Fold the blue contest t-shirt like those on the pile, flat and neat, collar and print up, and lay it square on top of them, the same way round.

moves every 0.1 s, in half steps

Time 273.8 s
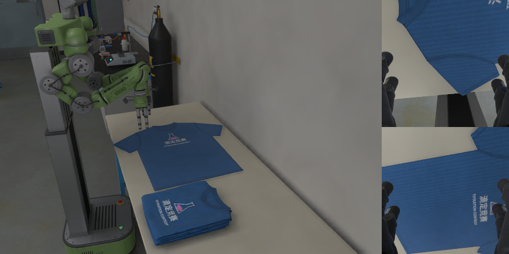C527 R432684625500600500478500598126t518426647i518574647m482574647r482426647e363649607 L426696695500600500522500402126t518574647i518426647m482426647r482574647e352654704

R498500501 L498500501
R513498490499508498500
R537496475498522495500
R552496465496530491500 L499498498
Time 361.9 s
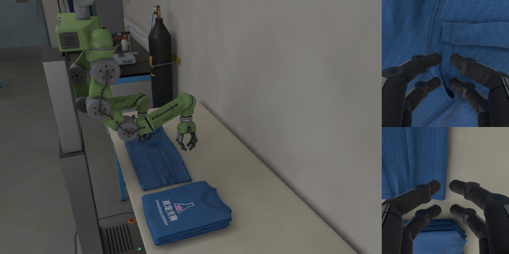C527 R493706594500600501594500534010t519487647i518513646m482514647r482486647e424666568 L427733665501600500555499583010t518513646i518487647m482486647r482513646e352667651

L537486543500514500500
L539486544500516500500
L539486542500516500500
L538484540500516500500
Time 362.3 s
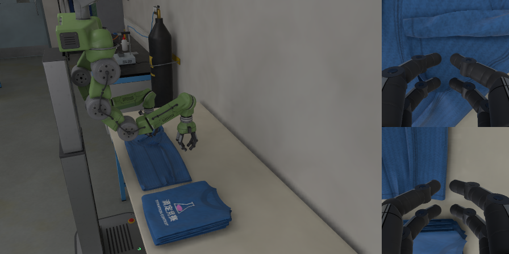C527 R493706594500600501594500534010t519487647i518513646m482514647r482486647e424666568 L435730674501600500564500577010t518513646i518487647m482486647r482513646e363669651

L538486540500514500500
L538486540502514499500
L536484541502516499500
L535486539500516500500
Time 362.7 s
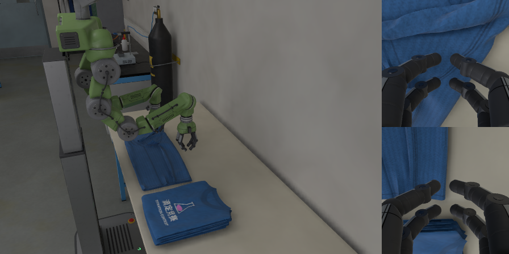C527 R493706594500600501594500534010t519487647i518513646m482514647r482486647e424666568 L445727684501600500574500568010t518513646i518487647m482486647r482513646e373669655

L521492523
hold
L497498499502500499500
hold
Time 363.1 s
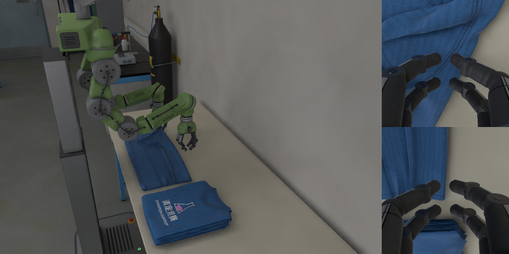C527 R493706594500600500594500534010t519487647i518513646m482514647r482486647e424666568 L448726687500600500576500565010t518513646i518487647m482486647r482513646e377668656

hold
B499499507
B498497518
B497494531
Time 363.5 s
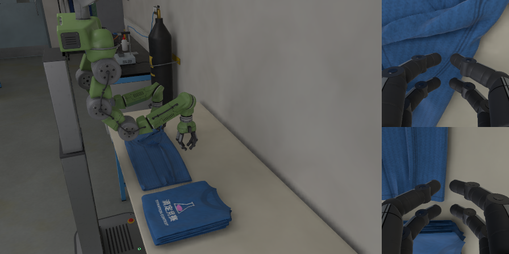C527 R493706597500600500593500537010t519487647i518513646m482514647r482486647e424666568 L446726688500600500575500566010t518513646i518487647m482486647r482513646e376668656

B497492542
B496490552
B494489561
B494488568
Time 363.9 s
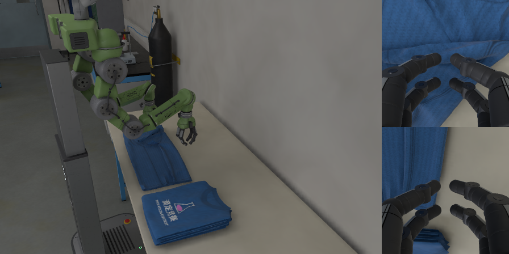C527 R492706610500600500586500551010t519487647i518513646m482514647r482486647e429666572 L431726694500600500564500577010t518513646i518487647m482486647r482513646e367668651

B494487572
B494486575
B493486575
B494487573
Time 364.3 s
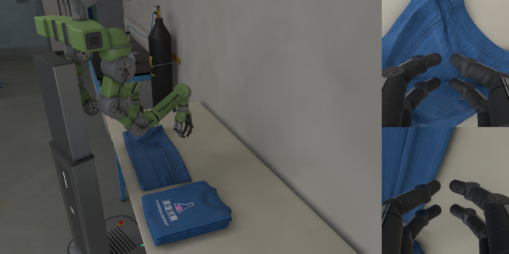C527 R487706630500600500573500569010t519487647i518513646m482514647r482486647e434666579 L409726698501600500545500590010t518513646i518487647m482486647r482513646e356668641

B494488568
B495489561
B495490553
B496492543
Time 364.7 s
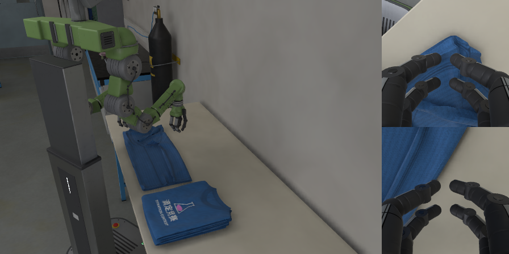C527 R479706646500600500558500581010t519487647i518513646m482514647r482486647e437665585 L390726697501600500527500596010t518513646i518487647m482486647r482513646e349668632

B497495532
B499497519
hold
hold
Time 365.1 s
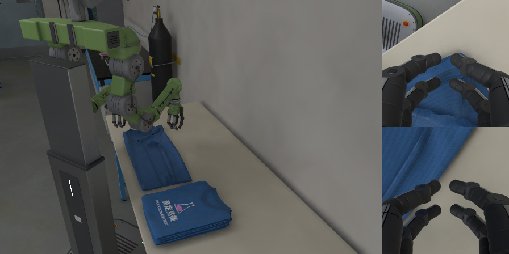C527 R476706651500600500553500585010t519487647i518513646m482514647r482486647e437665588 L383726696501600500520500598010t518513646i518487647m482486647r482513646e346668629

hold
L499498498
hold
hold
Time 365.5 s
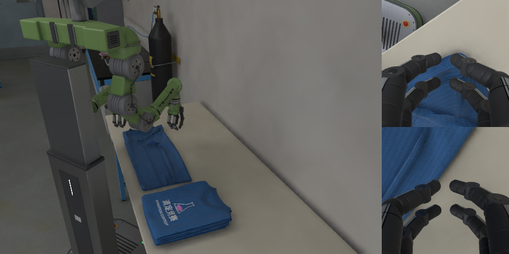C527 R476706651500600500553500585010t519487647i518513646m482514647r482486647e437666588 L383726697500600500521500598010t518513646i518487647m482486647r482513646e346668629

hold
hold
L525502493500486500500
L553502485500474500500
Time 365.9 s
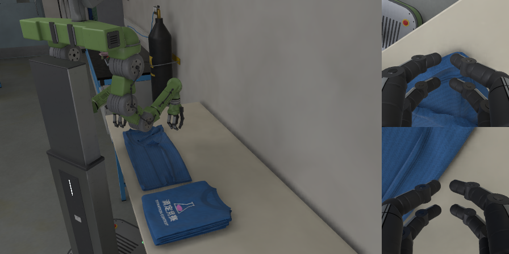C527 R476706651500600500553500585010t519487647i518513646m482514647r482486647e437666588 L386726696500600500516500599010t518513646i518487647m482486647r482513646e347669629

L562502481500470500500
L562504483500470500500
L562504483499470498500
L561502484499468498500
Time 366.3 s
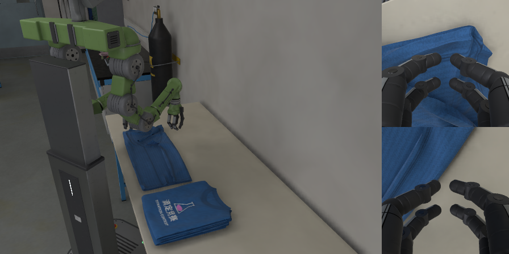C527 R476706651500600500553500585010t519487647i518513646m482514647r482486647e437666588 L400727692500600500494500600010t518513646i518487647m482486647r482513646e351669633

L560502482500468500500
L561502484500470500500
L561504484499470498500
L561502484499470498500
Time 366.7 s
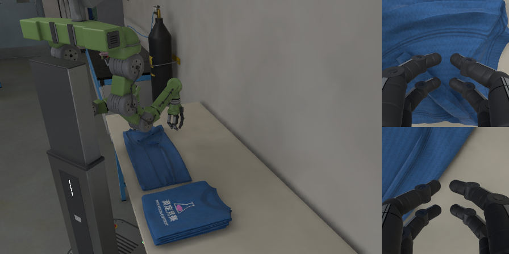C527 R476706651500600500553500585010t519487647i518513646m482514647r482486647e437666588 L411728689499600500473499596010t518513646i518487647m482486647r482513646e357670637

L560502482499470498500
L560502482501468497500
L561502484501468497500
L561502484500470500500
